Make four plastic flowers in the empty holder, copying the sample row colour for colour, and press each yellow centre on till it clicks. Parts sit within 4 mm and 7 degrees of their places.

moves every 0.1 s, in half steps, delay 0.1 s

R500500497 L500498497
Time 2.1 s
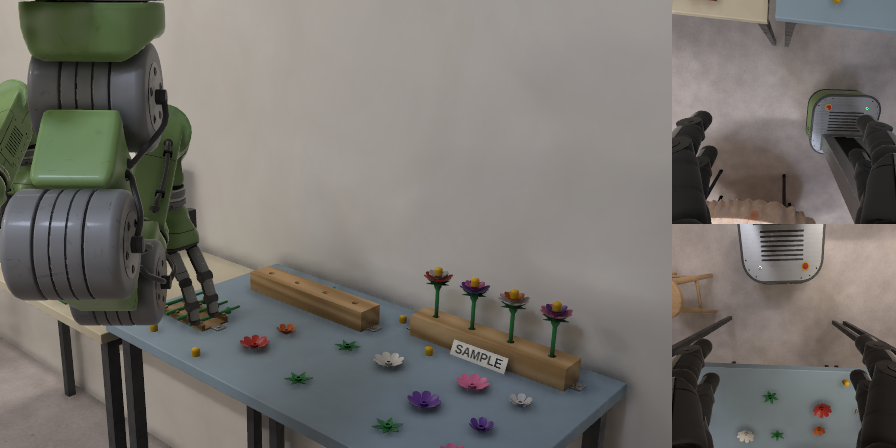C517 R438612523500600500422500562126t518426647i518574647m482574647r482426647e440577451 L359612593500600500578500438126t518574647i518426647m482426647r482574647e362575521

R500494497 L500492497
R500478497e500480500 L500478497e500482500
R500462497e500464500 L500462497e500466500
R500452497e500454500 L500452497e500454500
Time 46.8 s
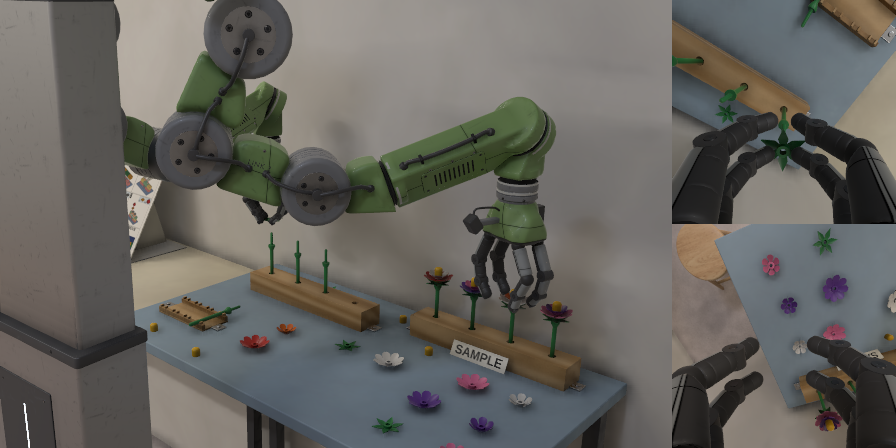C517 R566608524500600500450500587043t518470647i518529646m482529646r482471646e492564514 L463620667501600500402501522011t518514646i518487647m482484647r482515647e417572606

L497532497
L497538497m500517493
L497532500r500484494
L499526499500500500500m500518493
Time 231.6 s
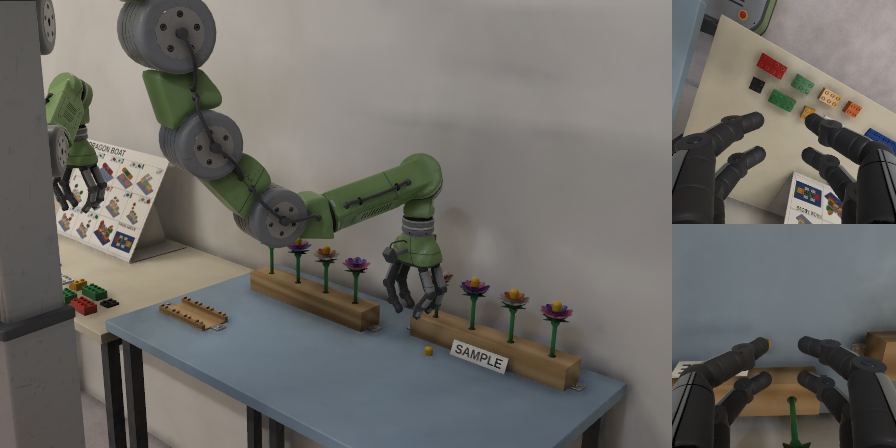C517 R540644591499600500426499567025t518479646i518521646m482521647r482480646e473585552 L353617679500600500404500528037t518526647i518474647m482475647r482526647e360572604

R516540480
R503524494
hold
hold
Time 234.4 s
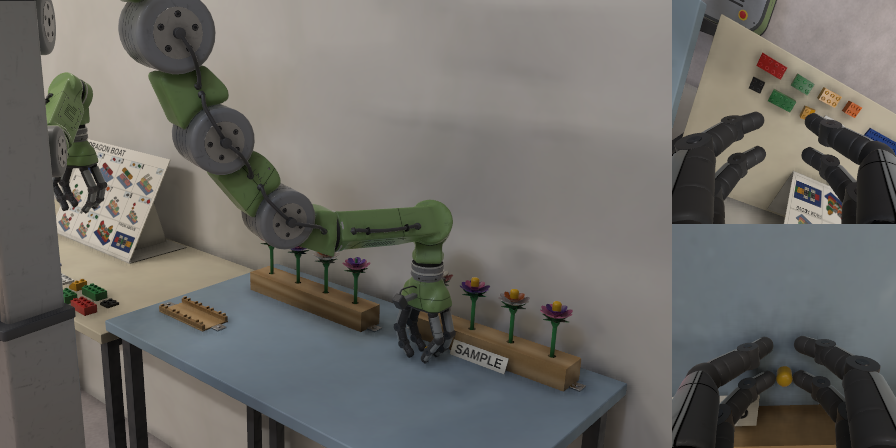C517 R543662588500600500426500568016t518484647i518516647m482515647r482484647e476585551 L353617679500600500404500528037t518526647i518474647m482475647r482526647e360572604

Rt500505500m500497500r500503500
Rt500506500i500494500m500499499r500501499
Rt500506500i500494500
Rt500505500i500494500
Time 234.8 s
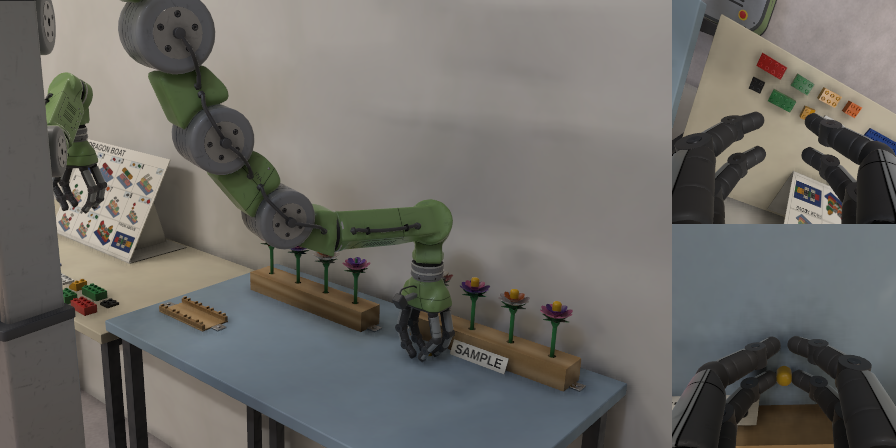C517 R543662588500600500426500568004t518491647i518511647m482514647r482485648e476585551 L353617679500600500404500528037t518526647i518474647m482475647r482526647e360572604

Rt500501499i500498499m500497499r500504499
R496482502t500503498i500494497m500491497r500509497
R492450506t500507496i500490494m500487495r500514495
R478428520t500508496i500488494m500485494r500515494
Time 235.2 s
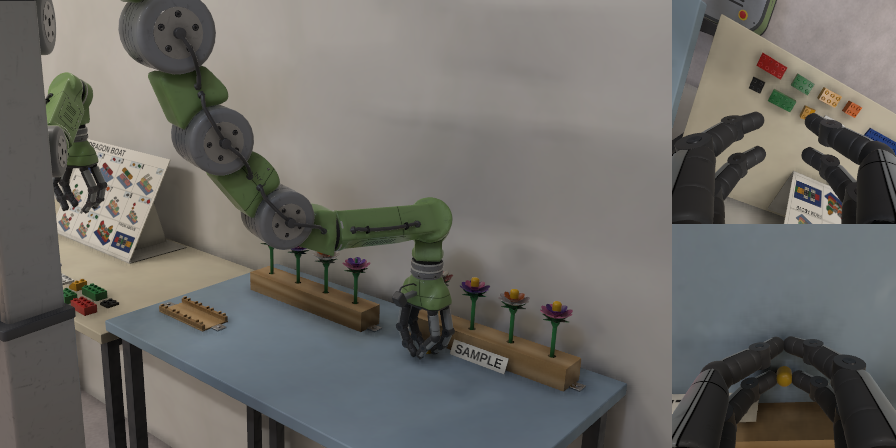C517 R543660588500600500426500568000t518494646i518507646m482514647r482486647e476585551 L353617679500600500404500528037t518526647i518474647m482475647r482526647e360572604

R459422541t500502499i500497499m500494498r500506498
R444426557r500506498
R437428564
R436430566
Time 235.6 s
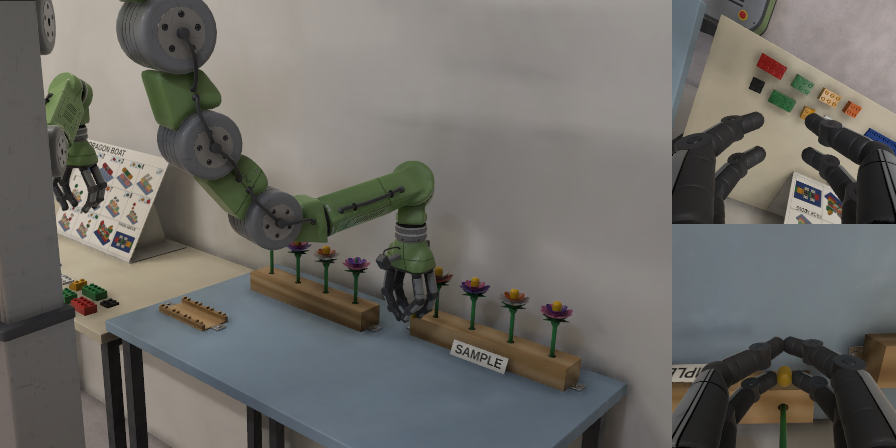C517 R532643599501600500426500568000t518494646i518507646m482514647r482486647e470586553 L353617679500600500404500528037t518526647i518474647m482475647r482526647e360572604

R436430566
R436430566
R434430564t500501499i500497498
R436430566
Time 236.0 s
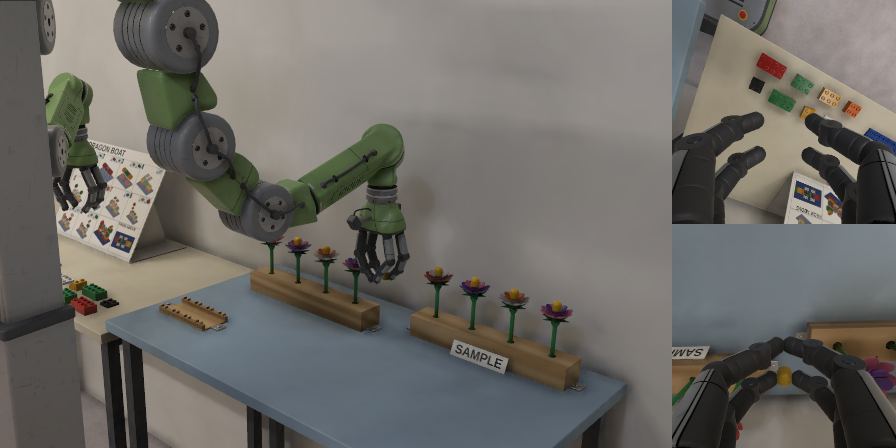C517 R519628613501600500426500568000t518494646i518507646m482514647r482486647e466584559 L353618679500600500404500528037t518526647i518474647m482475647r482526647e360572604

R437432564t500502499
R448456553i500497499
R466494534
R482516516
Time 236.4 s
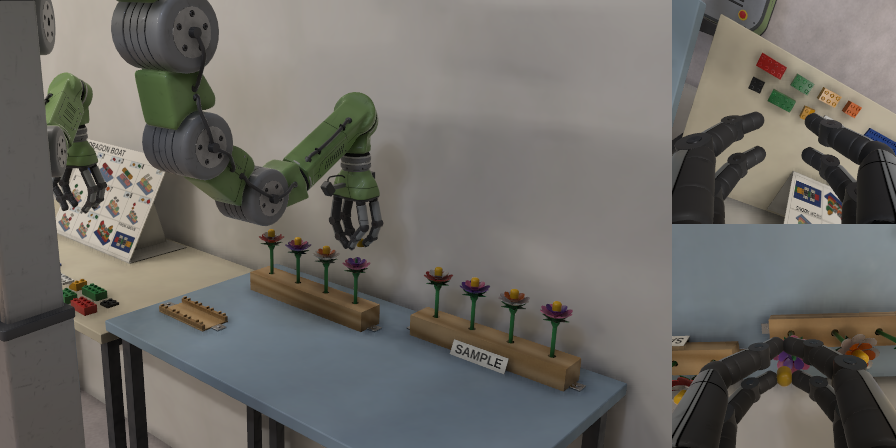C517 R509620624501600500426500568000t518493646i518507646m482514647r482486647e464580565 L353618679500600500404500528037t518526647i518474647m482475647r482526647e360572604

hold
hold
hold
hold
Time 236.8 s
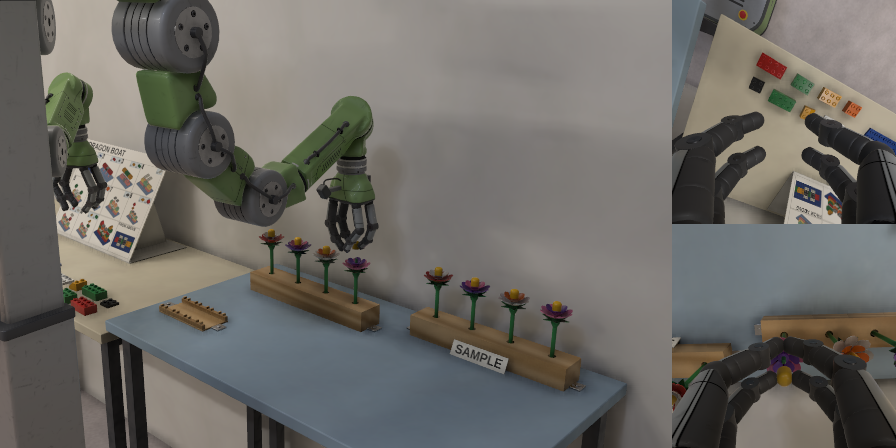C517 R508621625500600500426500568000t518493646i518507646m482514647r482486647e464581565 L353618679500600500404500528037t518526647i518474647m482475647r482526647e360572604

hold
R500516497
R501532499
R501534499
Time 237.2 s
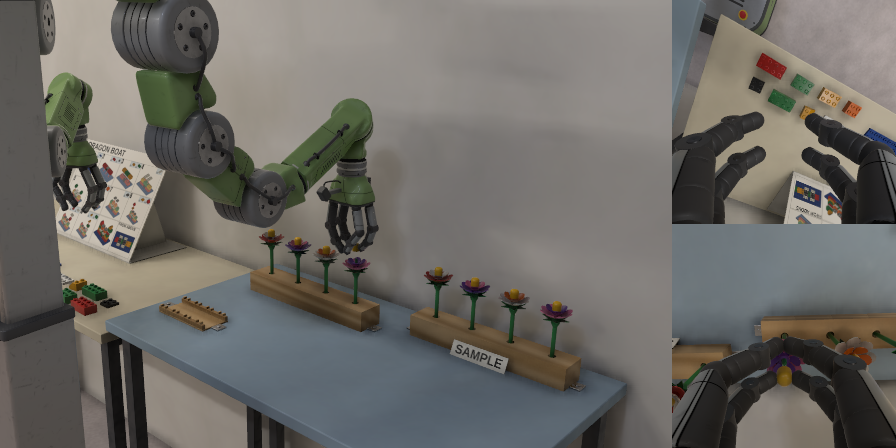C517 R508624624500600500426500568000t518493646i518507646m482514647r482486647e464581565 L353618679500600500404500528037t518526647i518474647m482475647r482526647e360572604

R501524499
R499514499
hold
hold
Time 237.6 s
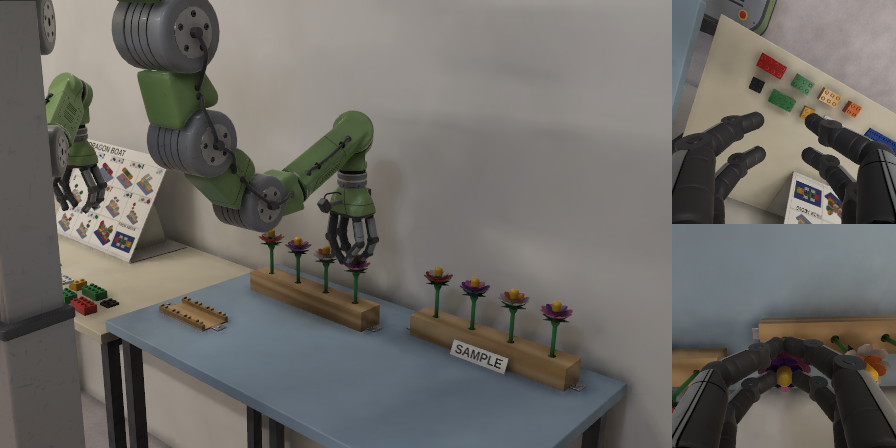C517 R508628625500600500426500568000t518493646i518507646m482514647r482486647e464583564 L353618679500600500404500528037t518526647i518474647m482475647r482526647e360572604

hold
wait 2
Rt500498500i500501499m500497498r500503498
Rt500491500i500508500m500502499r500498499
Rt500487501i500513501m500506500r500494500
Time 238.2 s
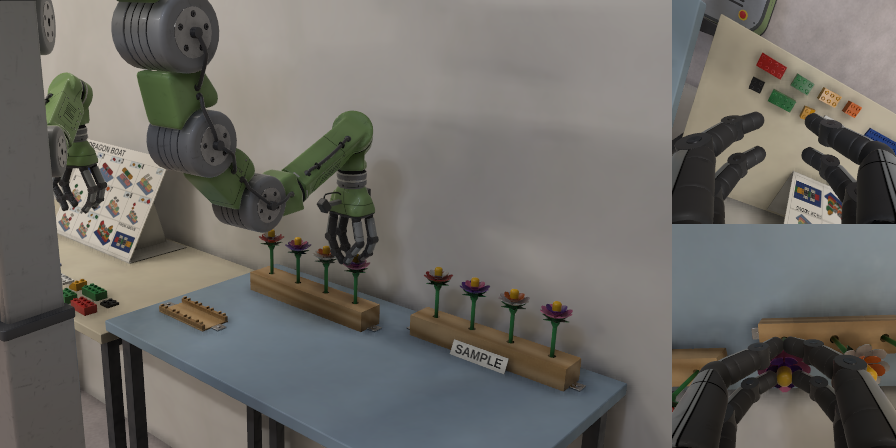C517 R508628625500600500426500568000t518492646i518507646m482514647r482486647e463583564 L353618679500600500404500528037t518526647i518474647m482475647r482526647e360572604

Rt500489501i500512501m500506500r500494500
Ri500508501
hold
hold
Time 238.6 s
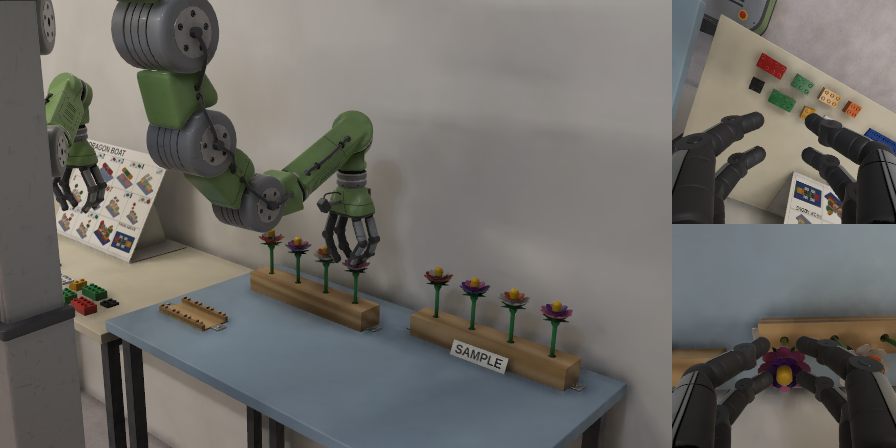C517 R508628625500600500426500568024t518480647i518520647m482520646r482480646e463583564 L353618679500600500404500528037t518526647i518474647m482475647r482526647e360572604

R500496497
R500484497m500502501
R500472497m500501501
R500470497
R499476499m500499500
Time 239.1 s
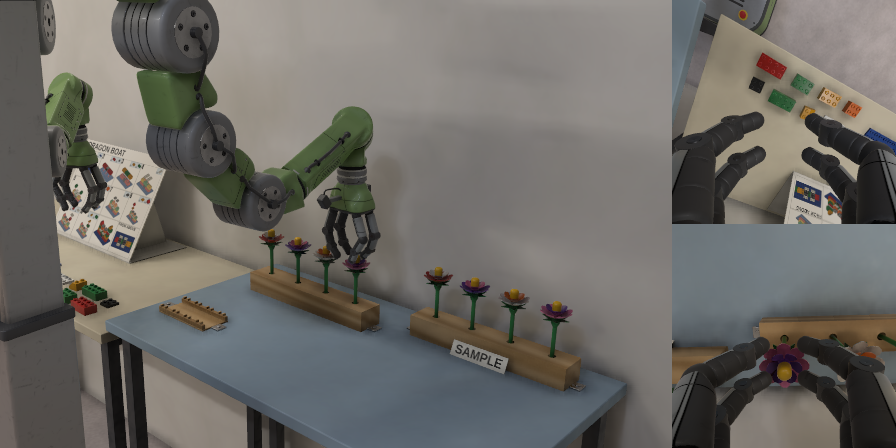C517 R508625625500600500426500568024t518480647i518520647m482521647r482480646e464582564 L353618679500600500404500528037t518526647i518474647m482475647r482526647e360572604

R499486499
hold
R500498497
hold
Rt500503500i500497500m500496500r500502500
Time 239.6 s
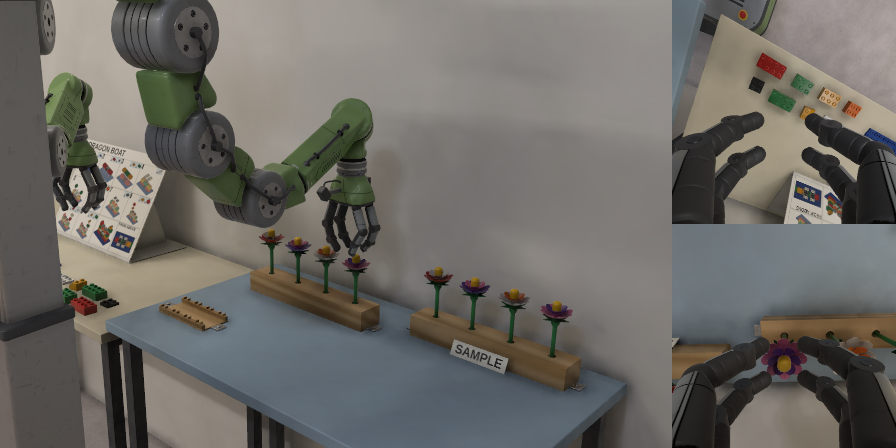C517 R508622625500600500426500568024t518480647i518520647m482521647r482480646e464581565 L353618679500600500404500528037t518526647i518474647m482475647r482526647e360572604

Rt500506500i500495500m500494500r500504500
Ri500495500m500494500r500505500
Rt500506500i500495500m500494500r500505500
Rt500506500i500495500m500494500r500505500
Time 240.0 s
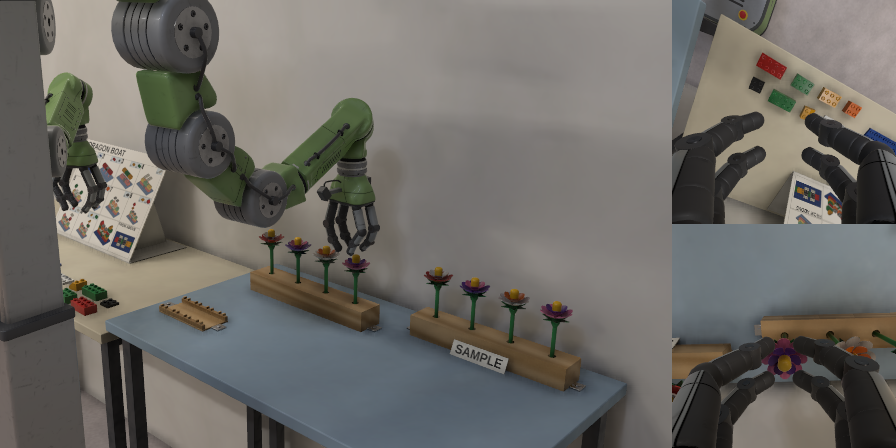C517 R508622625500600500426500568015t518485647i518516647m482515647r482483646e464581565 L353618679500600500404500528037t518526647i518474647m482475647r482526647e360572604

Rt500505500i500495500m500494500r500505500
Rt500506500i500495500m500494499r500505500
Rt500506500i500495500m500494499r500505500
R500500497i500495500m500495500r500505500
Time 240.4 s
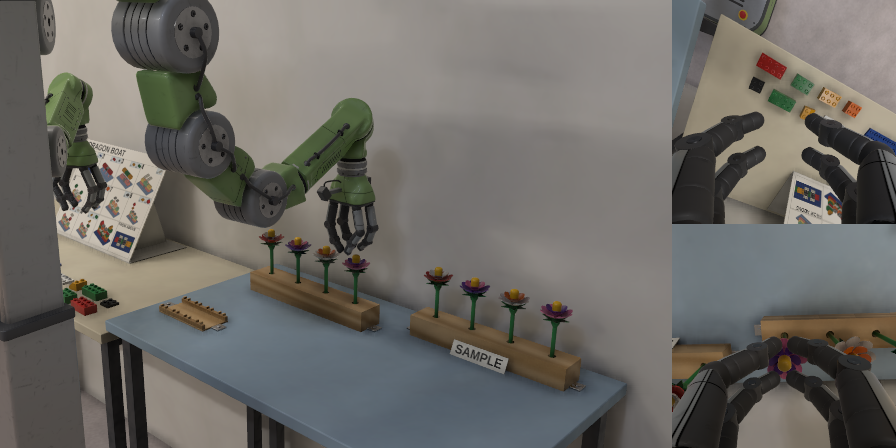C517 R508622625500600500426500568002t518492647i518510647m482508647r482489647e464581565 L353618679500600500404500528037t518526647i518474647m482475647r482526647e360572604

R500510497i500494500r500505500
R500522497m500498500r500505500
R500526497t500507497i500491496m500492496r500508497
R498524496t500504498i500495497m500495498r500504498
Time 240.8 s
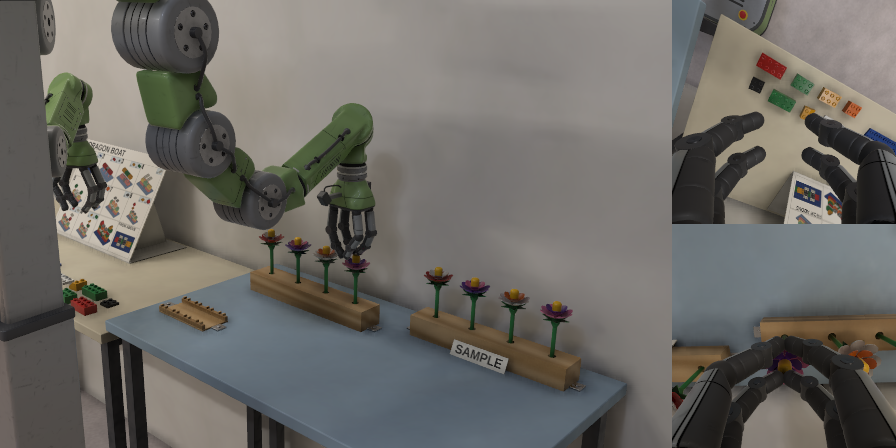C517 R508625625500600500426500568000t518494647i518507648m482506647r482492647e464582564 L353618679500600500404500528037t518526647i518474647m482475647r482526647e360572604

R496532493t500504498i500495497m500494498r500504498
R495538490t500505498i500494497m500493498r500506498
R497538489i500493497
Rt500504498i500494497
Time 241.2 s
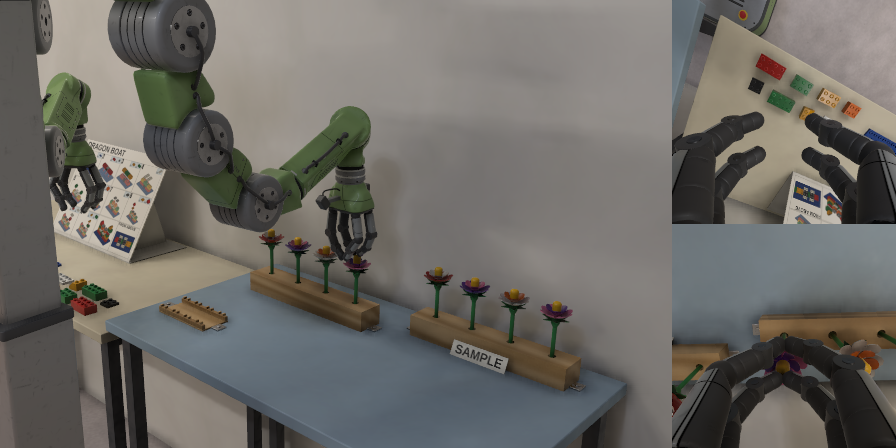C517 R508626625502600503426500568000t518495647i518507647m482505646r482491646e463583564 L353617679500600500404500528037t518526647i518474647m482475647r482526647e360572604

hold
hold
R498526493t500503498
R497516494
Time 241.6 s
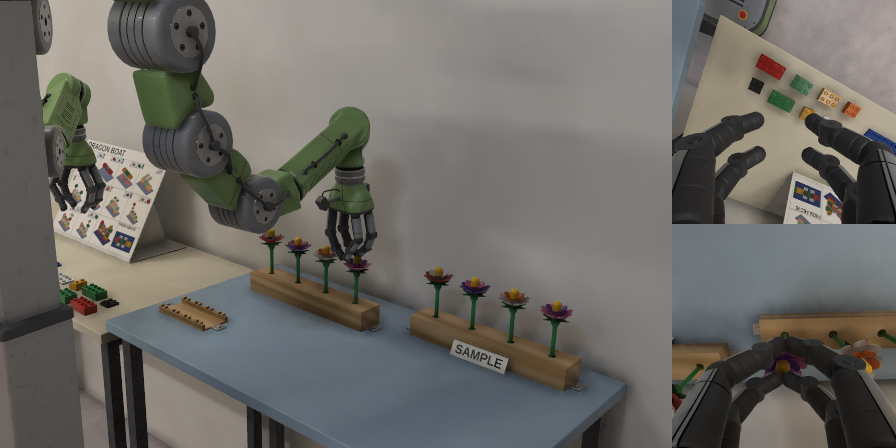C517 R508626625503600503426500568000t518495647i518507647m482505646r482491646e463583563 L353618679500600500404500528037t518526647i518474647m482475647r482526647e360572604

R498510496i500495498
R500506497m500494498r500507498
R500504497
R498502496
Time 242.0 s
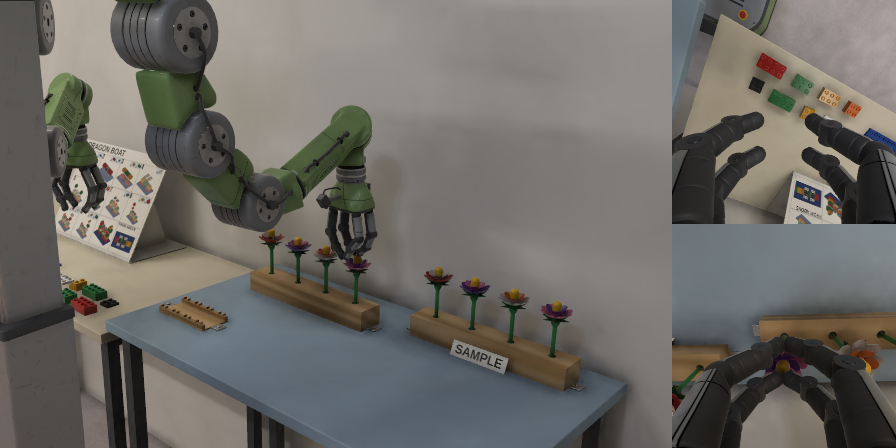C517 R508626625501600501426500568000t518495646i518507647m482505647r482491647e463583564 L353618679500600500404500528037t518526647i518474647m482475647r482526647e360572604

R497500494
R498498496t500503498
R500486497
R500476497
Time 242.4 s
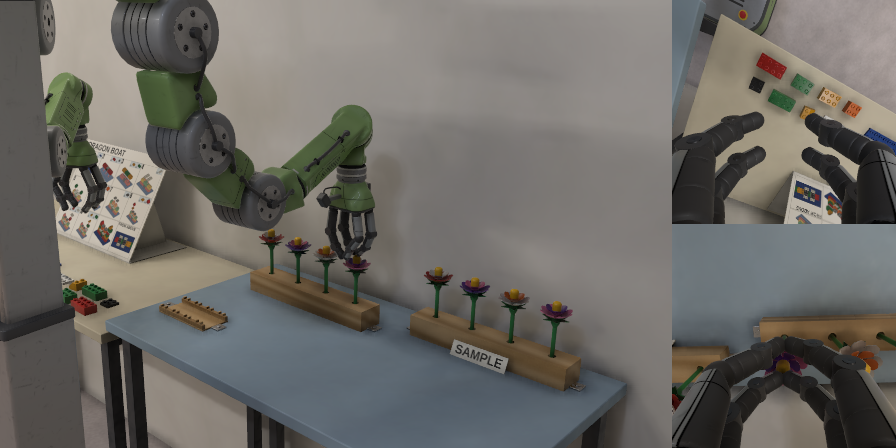C517 R508625625500600500426500568000t518495646i518507647m482505646r482492647e464583564 L353617679500600500404500528037t518526647i518474647m482475647r482526647e360572604

R500480497t500503499i500496498
hold
hold
Rm500495498r500505498
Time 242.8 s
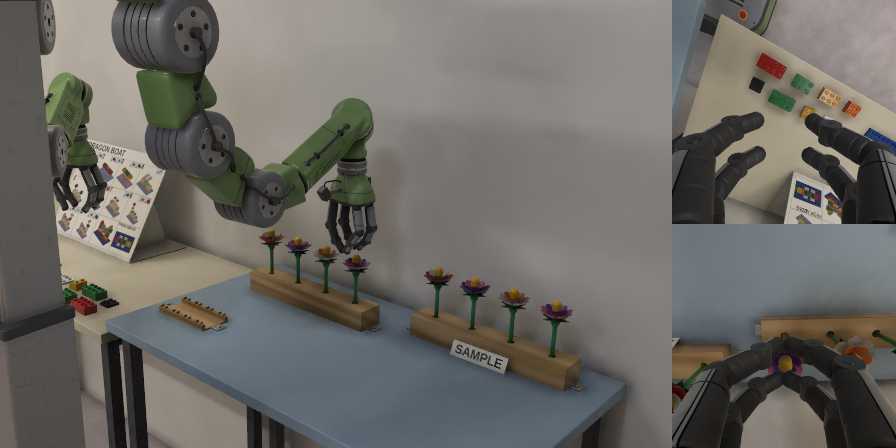C517 R508622625500600500426500568000t518495646i518507646m482505646r482492647e464581565 L353617679500600500404500528037t518526647i518474647m482475647r482526647e360572604

hold
Rt500502498
hold
hold
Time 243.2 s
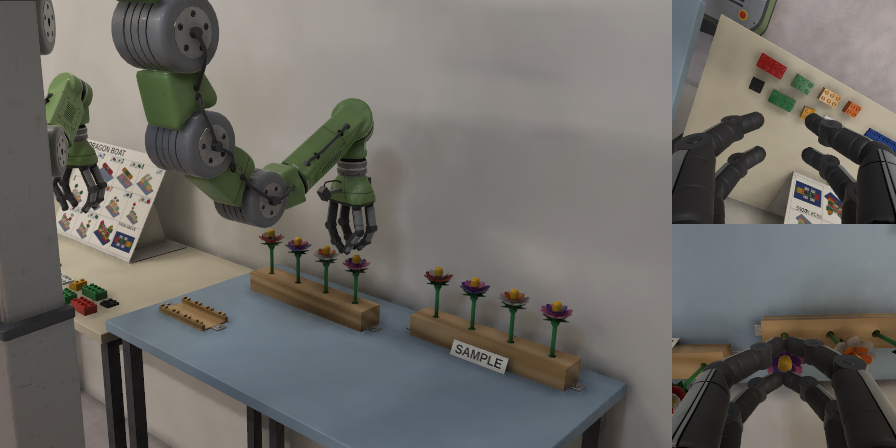C517 R508622625500600500426500568000t518494646i518507646m482505647r482492647e464581565 L353617679500600500404500528037t518526647i518474647m482475647r482526647e360572604

hold
Rt500503499
Rm500496498
R498482496t500498500i500501500m500500499r500500499
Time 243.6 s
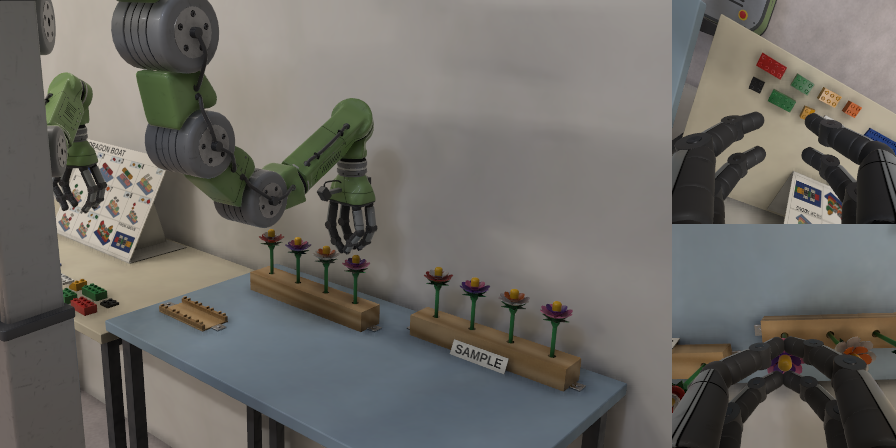C517 R508622625500600500426500568000t518494646i518507646m482505647r482492647e464581565 L353617679500600500404500528037t518526647i518474647m482475647r482526647e360572604

R497456492t500484502i500515502m500515501r500486501
R489442473t500470501i500529501m500530501r500473501
R479440447t500470500i500531500m500532500r500471500
R468452426i500521499
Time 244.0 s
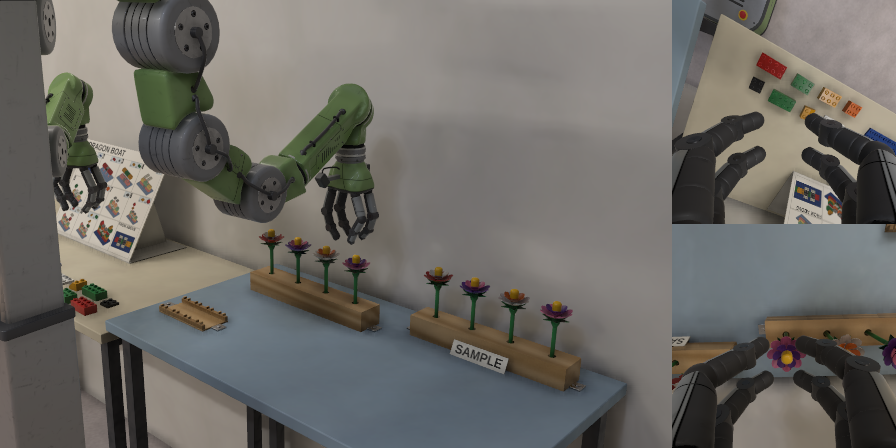C517 R506612619500600501426500568046t518468647i518530648m482528648r482471648e462578561 L353618679500600500404500528037t518526647i518474647m482475647r482526647e360572604

R463468413m500511499
R466484422t500498500
R477492443m500501500r500499500
R489496468t500501500i500499500
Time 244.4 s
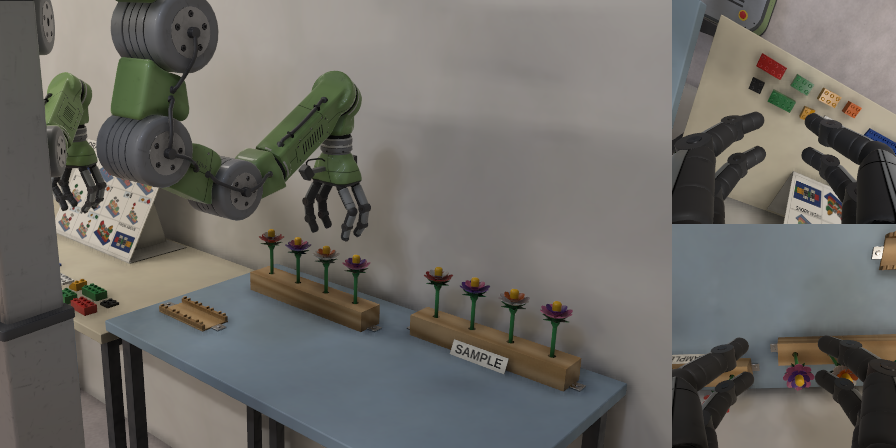C517 R500607606501600501426500568063t518460646i518539647m482539647r482461646e455574551 L353617679500600500404500528037t518526647i518474647m482475647r482526647e360572604

Ri500499500
R500500497m500499500
R499500499t500501500i500499500
hold
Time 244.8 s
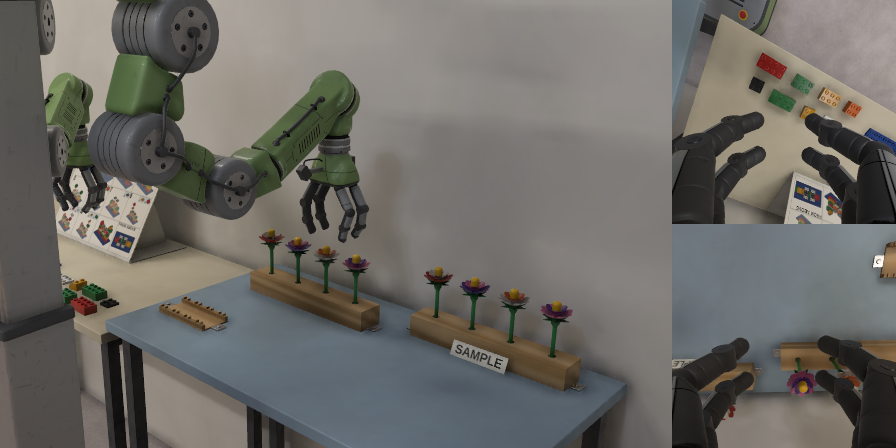C517 R499607603500600500426500568062t518461646i518539647m482538647r482461647e453573548 L353618679500600500404500528037t518526647i518474647m482475647r482526647e360572604

hold
hold
R498500496
R498500496
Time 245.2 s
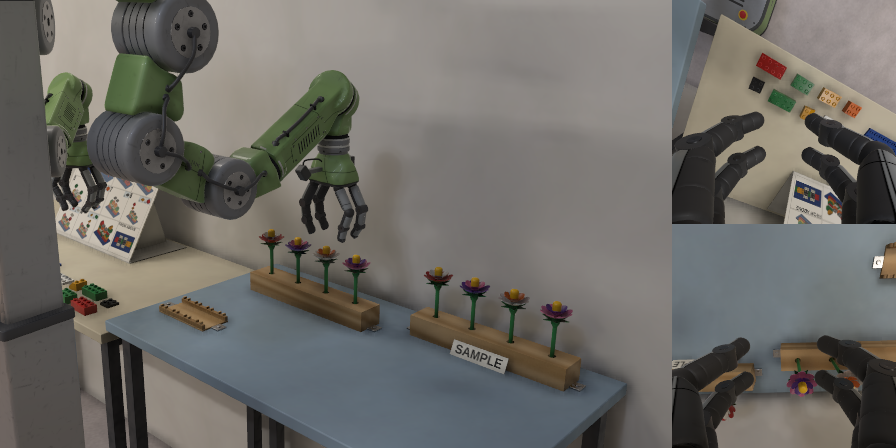C517 R499607603500600500426500568061t518462646i518538647m482538647r482461647e453573548 L353617679500600500404500528037t518526647i518474647m482475647r482526647e360572604

hold
hold
hold
hold
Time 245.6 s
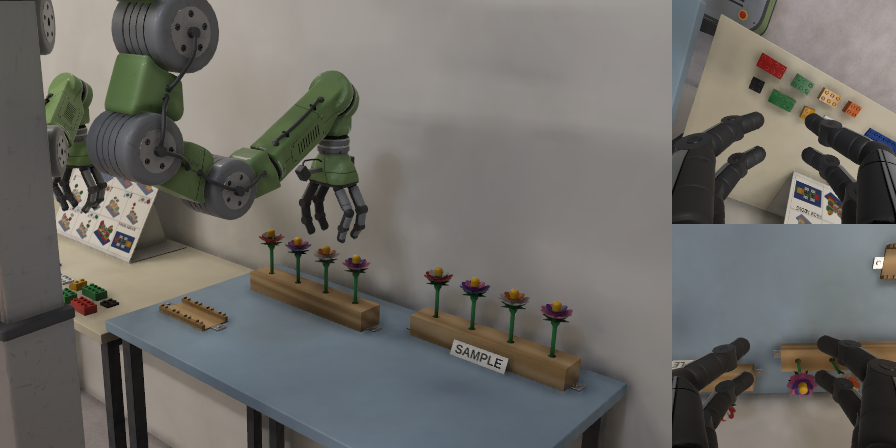C517 R499607603500600500426500568061t518462646i518538647m482538647r482461647e453573547 L353618679500600500404500528037t518526647i518474647m482475647r482526647e360572604

hold
hold
hold
hold
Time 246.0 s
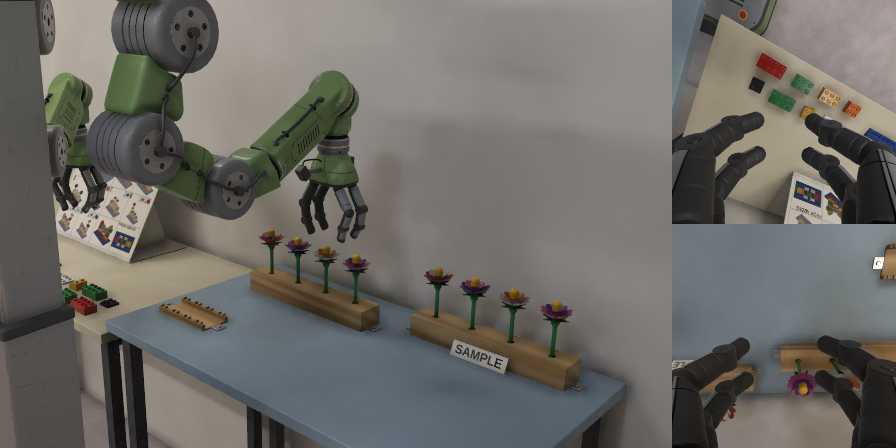C517 R499607603500600500426500568061t518462646i518538647m482538647r482461647e453573547 L353618679500600500404500528037t518526647i518474647m482475647r482526647e360572604

done
